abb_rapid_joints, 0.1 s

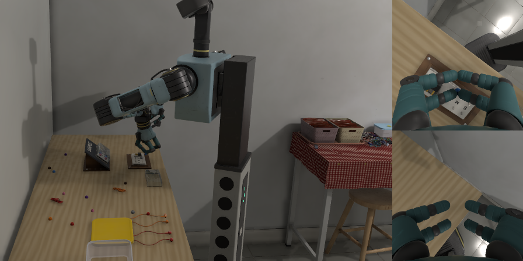R joints 54 89 -84 126 -136 58 -12, 412 -391 84, 39 -17 -91, -42 -91 0, 21, tips 19 -19 109, 19 18 109, -19 18 109, -19 -18 109. L joints 65 10 -100 101 -111 67 -115, 289 -100 38, -13 -24 -96, -88 47 0, 0, tips 19 6 108, 19 -7 108, -19 -9 109, -19 9 109. Torso joints 741. Base. Camera -456 1812 765, 26 -92 -29, -96 -29 6
T_ROB_R: MoveAbsJ [54.1,89.4,-83.7,126.0,-135.7,58.3,-12.0], vmax, fine, tool0;
T_ROB_R: g_MoveTo 21.0;
T_ROB_R: Set_thumb [18.6,-18.7,109.3];
T_ROB_R: Set_index [18.6,18.5,109.2];
T_ROB_R: Set_middle [-18.6,18.5,109.0];
T_ROB_R: Set_ring [-18.6,-18.5,109.2];
T_ROB_L: MoveAbsJ [64.7,10.0,-99.7,100.8,-110.9,67.0,-114.6], vmax, fine, tool0;
T_ROB_L: g_MoveTo 0.0;
T_ROB_L: Set_thumb [18.6,6.5,108.0];
T_ROB_L: Set_index [18.6,-7.1,107.7];
T_ROB_L: Set_middle [-18.6,-8.7,108.7];
T_ROB_L: Set_ring [-18.6,8.8,108.7];
Set_torso [740.6];
Set_base [0.0,0.0,0.0];

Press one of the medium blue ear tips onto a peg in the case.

T_ROB_R: MoveAbsJ [54.1,89.3,-83.6,126.0,-135.7,58.4,-12.0], vmax, fine, tool0;
T_ROB_R: Set_thumb [18.6,-18.8,109.2];
T_ROB_R: Set_index [18.6,18.5,109.1];
T_ROB_R: Set_middle [-18.6,18.1,108.7];
T_ROB_R: Set_ring [-18.6,-19.0,109.2];
T_ROB_L: MoveAbsJ [62.4,17.6,-98.2,105.8,-113.3,61.9,-108.4], vmax, fine, tool0;
T_ROB_L: Set_thumb [18.6,6.1,107.3];
T_ROB_L: Set_index [18.6,-6.0,107.4];
T_ROB_L: Set_middle [-18.6,-6.8,107.2];
T_ROB_L: Set_ring [-18.6,6.8,107.2];
